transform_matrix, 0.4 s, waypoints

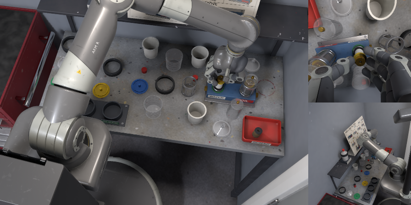R 494 -408 125, 1 6 -100, 11 99 6, 27, tips 0 -24 175, 30 17 176, 0 26 179, -30 18 176. Base. Camera -183 -330 1199, 43 12 -90, 24 -97 -1
matrix: -0.994 0.107 0.005 0.494 0.107 0.992 0.062 -0.408 0.001 0.062 -0.998 0.125; gripper: 0.027; thumb: 0.000 -0.024 0.175; index: 0.030 0.017 0.176; middle: 0.000 0.026 0.179; ring: -0.030 0.018 0.176
base: 0.000 0.000 0.000

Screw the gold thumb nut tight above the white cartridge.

matrix: -0.996 0.095 0.000 0.494 0.094 0.994 0.061 -0.408 0.006 0.061 -0.998 0.125; gripper: 0.033; thumb: 0.000 -0.029 0.175; index: 0.030 0.026 0.178; middle: 0.000 0.027 0.179; ring: -0.030 0.026 0.178
base: 0.000 0.000 -0.001
